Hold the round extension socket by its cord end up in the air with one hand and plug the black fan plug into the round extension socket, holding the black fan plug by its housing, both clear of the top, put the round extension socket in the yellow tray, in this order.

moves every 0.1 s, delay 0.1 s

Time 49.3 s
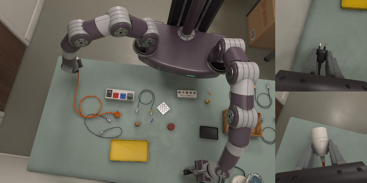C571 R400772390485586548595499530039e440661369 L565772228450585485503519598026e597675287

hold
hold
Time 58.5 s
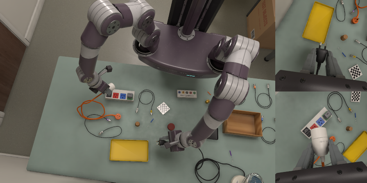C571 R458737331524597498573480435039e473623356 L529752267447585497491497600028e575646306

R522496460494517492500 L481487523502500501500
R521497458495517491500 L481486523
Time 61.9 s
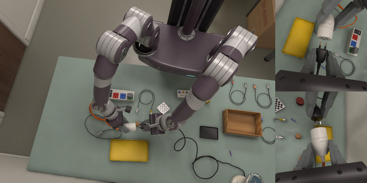C571 R485740284545581463509454411039e478635337 L506740286445584502492493599028e564637318

hold
hold
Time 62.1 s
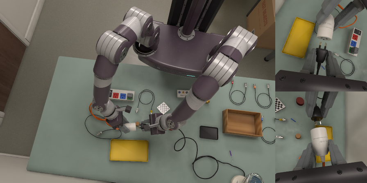C571 R485740284545581463509454411039e478635337 L506740286445584502492493599028e564637318

hold
hold
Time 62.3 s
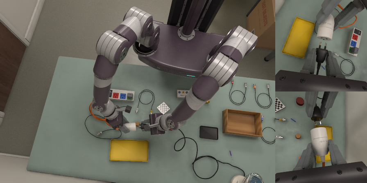C571 R485740284545581463509454411039e478635337 L506740286445584502492493599028e564637318

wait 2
L499499501499499501500
L496500501
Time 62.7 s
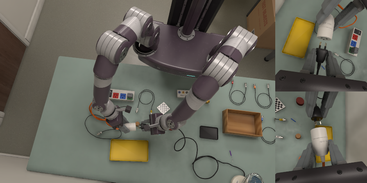C571 R485740284545581463509454411039e478635337 L506740285445584501492493599028e564637318

L495500501499499501500
L495499500
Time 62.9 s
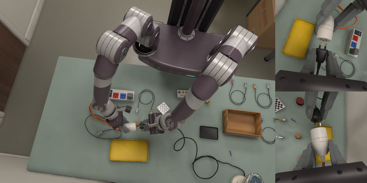C571 R485740284545581463509454411039e478635337 L505740286445583500491494599028e564637318

L496498500
L497498500
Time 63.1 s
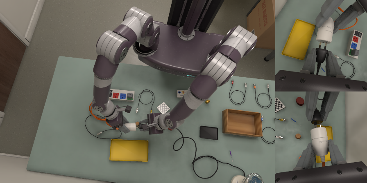C571 R485740284545581463509454411039e478635337 L503740285444583500491494599028e563638319

L496498500
L496498501
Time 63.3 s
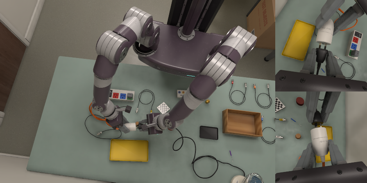C571 R485740284545581463509454411039e478635337 L503740285444583500491494599028e563638319

L497499501
L499499501500500501500
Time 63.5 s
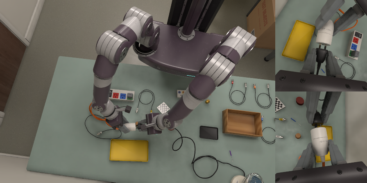C571 R484740284545581463509455411039e478635337 L502740285445583500491494599028e562638319

hold
hold
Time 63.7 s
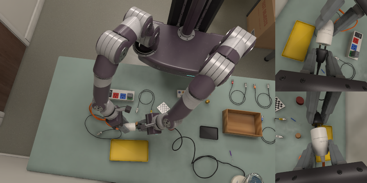C571 R484740284545581463509455411039e478635337 L502740285444583499491494599028e562638319

hold
hold
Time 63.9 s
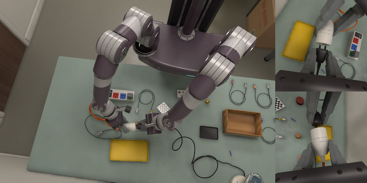C571 R484740284545581463509455411039e478635337 L502740285444583499491494599028e562638319

hold
L497498501
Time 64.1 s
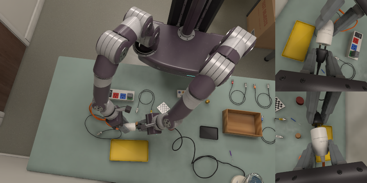C571 R484740284545581463509455411039e478635337 L502740285444583499491494599028e562638319

L494498501
L491498500
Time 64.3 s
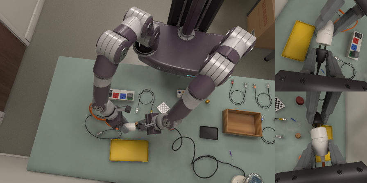C571 R484740284545581463509455411039e478635337 L501740285445583499491494599028e562638319

L489498500
L489497500
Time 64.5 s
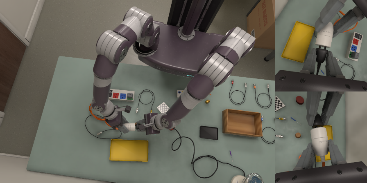C571 R484740284544582463509455411039e478635337 L500740285445583499491494599028e561638319

L489497500
L488497500
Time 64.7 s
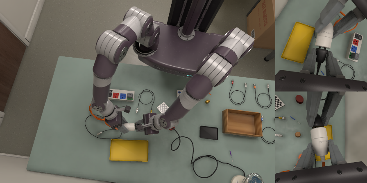C571 R483740284543582463509455411039e478635337 L498740285445584499490494599028e560638319

L487497500
hold
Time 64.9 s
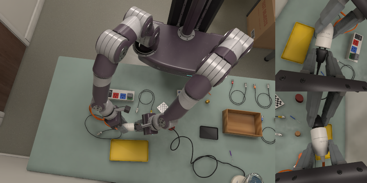C571 R483740283543582462509454411039e478634337 L497740285446584500490494599028e560639318

hold
L495498501
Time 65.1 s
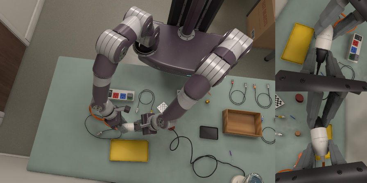C571 R482740284543582462510455411039e478634337 L497740285446584500491494599028e559639318

L499498501
L502499501
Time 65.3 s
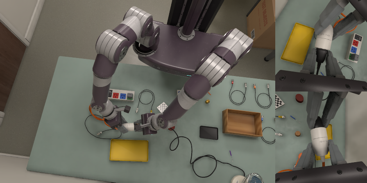C571 R483740284543582463510454411039e478634337 L497740285446584500491494599028e559639318

L505499501
L506499501
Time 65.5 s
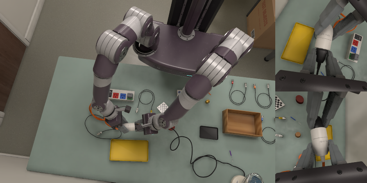C571 R484740284544582463509455411039e478635337 L498740285445583499491494599028e560639319

L507499502
hold
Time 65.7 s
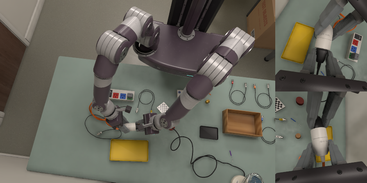C571 R485740284545581463509455411039e478635337 L499740285444583499491494599028e561639319

hold
hold
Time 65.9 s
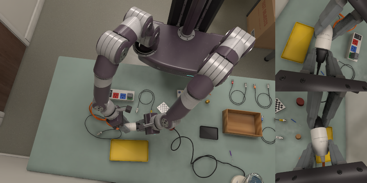C571 R485740284546581463509455411039e478635337 L499740285444583500491494599028e561639319

L503499501500500500527
hold
hold
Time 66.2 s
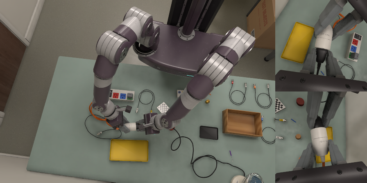C571 R485740284546581463509455411039e478635337 L499740285444583500491494599033e561639319

hold
L503497500
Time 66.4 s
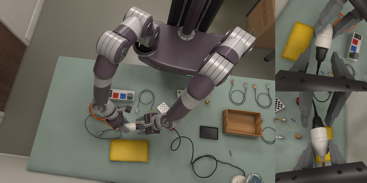C571 R485740284545581463509455411039e478635337 L500740285444583500491494599055e561638319

L506493500
L510486501500500500505
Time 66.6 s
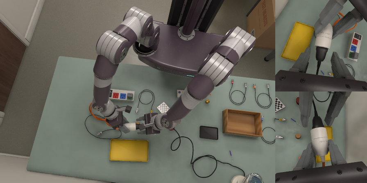C571 R485740284545581463509454411039e478635337 L500740285444583500491494599055e562638319

L516478501
R501499500 L523472499
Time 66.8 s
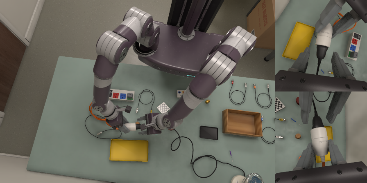C571 R485740284545581463509455411039e478635337 L502737285444583500491494599060e563636319

R501499498500502502500 L530470496
R500500494500504505500 L535469495500500500500
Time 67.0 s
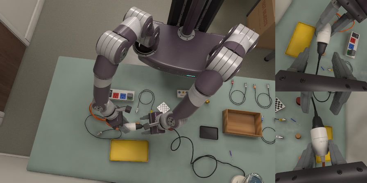C571 R485741284545581463509454411039e478635337 L506731285444583499491494599060e567631321

R499502490501507508500 L539468494
R498503486502510510500 L538469493
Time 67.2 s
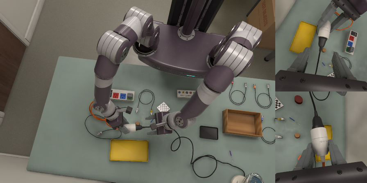C571 R484741282542583462508455411039e480635337 L513725284444583499490495599060e573626323

R497504483502512512500 L535471493
R497506480501514512500 L528477495
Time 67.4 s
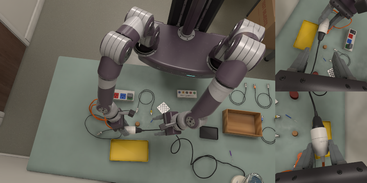C571 R484742279533586461505457410039e482634336 L521718282444583499490495599060e578621325

R497507479501515511500 L519484497
R498511477501516508500 L511491499
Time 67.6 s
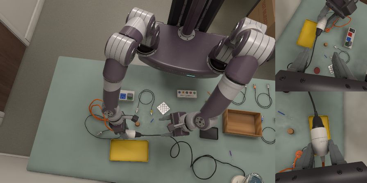C571 R483743275522589459500458409039e486634334 L528713281444583499490495599060e583618327

R499517475501516505500
R501523476502515500500
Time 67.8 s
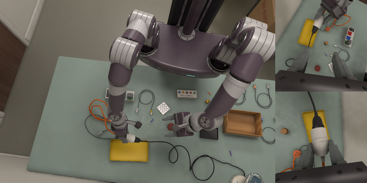C571 R483746270512590458492459409039e489636330 L530711280444583499490495599060e584617328

R503527479502513493500
R505527484503509487500
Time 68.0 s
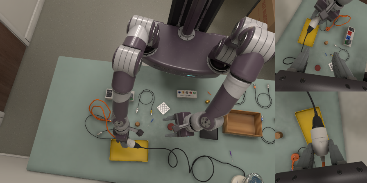C571 R483751265507591459482461410039e490640325 L530711280444583499490495599060e584617328

R506525489504506484500
R506522494505503483500
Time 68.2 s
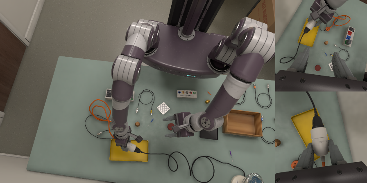C571 R484757261512591461472465411039e488646320 L530711280444583499490495599060e584617328

R506521497506501483500
R506519500506500484500
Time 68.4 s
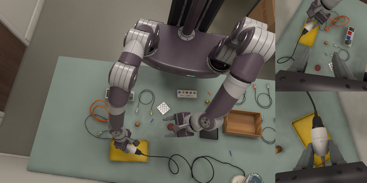C571 R485762260522591464466473410039e485652317 L530711280444583499490495599060e584617328

R506516501506499485500
R504512501505499488500
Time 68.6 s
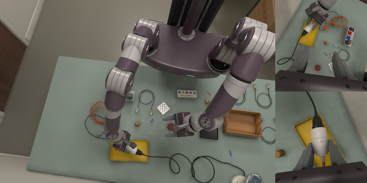C571 R487767259532589469463481409039e482658315 L530711280444583499490495599060e584617328

R503507502503500492500
R502503502502500496500
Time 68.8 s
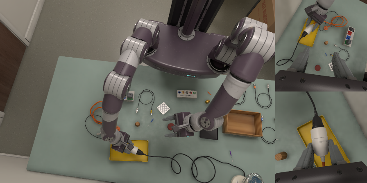C571 R487770259541587473463488408039e480664314 L530711280444583499490495599060e584617328

hold
hold
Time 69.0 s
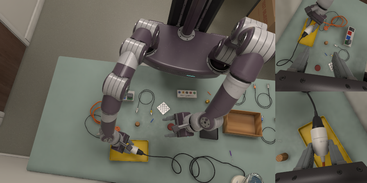C571 R488771260544586474462491408039e479666314 L530711280444583499490495599060e584617328

hold
hold
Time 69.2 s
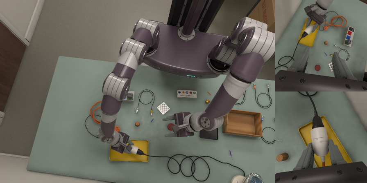C571 R488771260544586474462492408039e479666314 L530711280444583499490495599060e584617328

hold
hold
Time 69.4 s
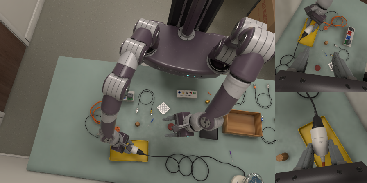C571 R488771260544586474462492408039e479666314 L530711280444583499490494599060e584617328

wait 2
R500504501
R500511500
R500521500
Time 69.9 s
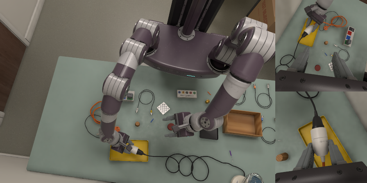C571 R488772260544586474462492408039e479667313 L530711280444583499490494599060e584617328

R500528500
R500527500
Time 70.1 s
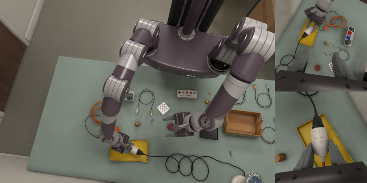C571 R488776259544586475462492408039e478671313 L530711280444583499490495599060e584617328

R499522501
R500515501
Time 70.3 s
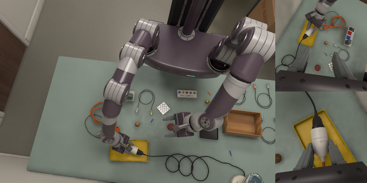C571 R488782259544586475462492408039e478677312 L530711280444583499490495599060e584617328

R500510501
R501507501
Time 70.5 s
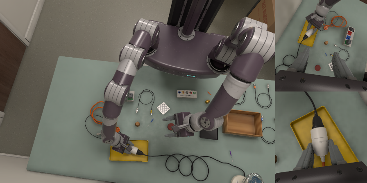C571 R487786259544586474462492408039e478680312 L530711280444583499490495599060e584617328

R500506501
R501504501499500499500
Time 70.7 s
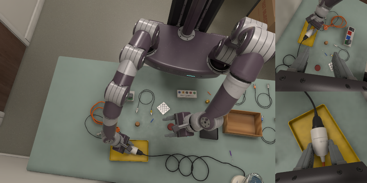C571 R487788259544586474462492408039e478682312 L530711280444583499490495599060e584617328

hold
hold
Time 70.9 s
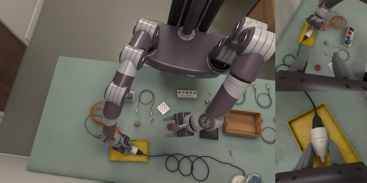C571 R487788259544586474462491408039e478683312 L530711281444583499490495599060e584617328

hold
hold
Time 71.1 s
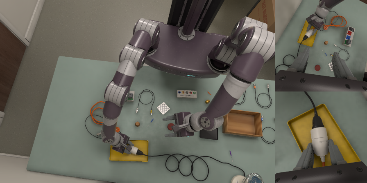C571 R487788259545586473462491408039e478683312 L530711281444583499490494599060e584617328

L501499501
hold
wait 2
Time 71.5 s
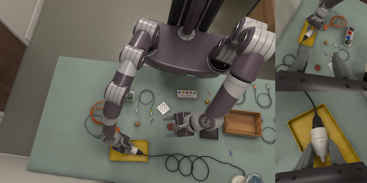C571 R487788259545586473462491408039e478683312 L530711281444583499490495599060e584617328

R501501501501500501517
hold
R501501501500500500500
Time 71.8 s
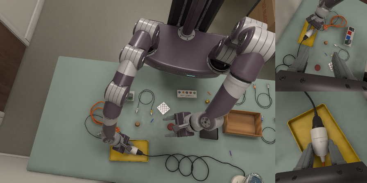C571 R487788259544586474462491408040e478683312 L530711281444583499490495599060e584617328

R500499501
hold
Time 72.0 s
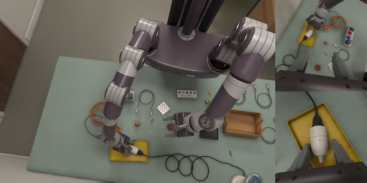C571 R487789259544586474462492408056e478684312 L530711280444583499490494599060e584617328

R498495502
R496490504500500500506
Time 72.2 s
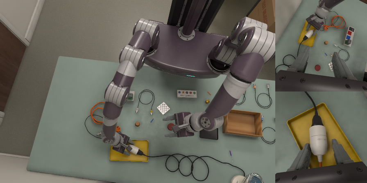C571 R487789259544586474462491408056e478683312 L530711280444583499490495599060e584617328

R493482506
R490476510
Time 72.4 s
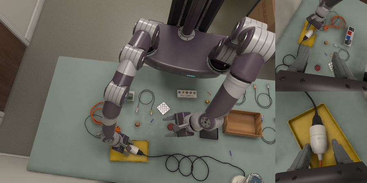C571 R486787260544586474462491408062e477682313 L530711280444583499490494599060e584617328

R488471516
R488468522
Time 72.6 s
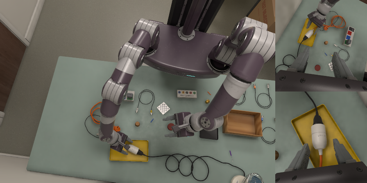C571 R484783261544586474462491408062e475677314 L530711280444583499491494599060e584617328

R488465527501500501500
R489464530
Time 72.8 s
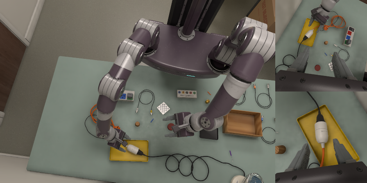C571 R481776266544586473462491408062e473669316 L530711280444583499491494599060e584617328

R489463531501499500500
R489464532
